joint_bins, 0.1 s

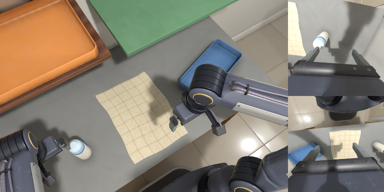R joints -21 0 14 104 -16 87 38, 311 -126 275, 0 0 -100, 0 100 0, 110. L joints -3 11 -6 94 -22 70 7, 445 304 206, 9 3 -100, -7 100 3, 110. Torso joints 406. Base. Camera 195 101 916, 36 -21 -91, -52 -85 -1

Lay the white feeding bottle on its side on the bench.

128 128 128 128 128 128 128 255 121 122 130 142 116 115 151 255 128 128 128 128
